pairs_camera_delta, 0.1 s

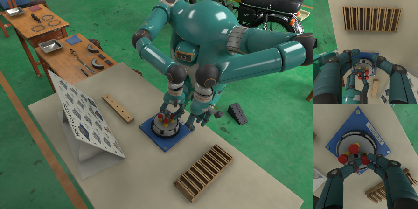R 71 49 978, -2 69 72, 100 -3 5, 10, tips 0 -17 145, 12 12 146, -12 9 146. L 151 76 819, 0 69 72, -76 47 -45, 27, tips 0 23 145, 12 -22 146, -12 -22 146. Base. Camera 848, 1 -69 -72

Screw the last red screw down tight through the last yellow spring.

R: position x=+1 y=-1 z=+1 rotation rx=-0.4 ry=+20.8 rz=+21.8 grip=-10 thumb thumb_x=+0 thumb_y=+20 thumb_z=-9 index index_x=+0 index_y=-15 index_z=-7 middle middle_x=+0 middle_y=-15 middle_z=-7 | L: position x=+0 y=+0 z=+0 grip=+1 thumb thumb_x=+0 thumb_y=+1 thumb_z=+0 index index_x=+0 index_y=-1 index_z=+0 middle middle_x=+0 middle_y=+0 middle_z=+0 | base forward=+0 left=+0 turn_left=+0.0
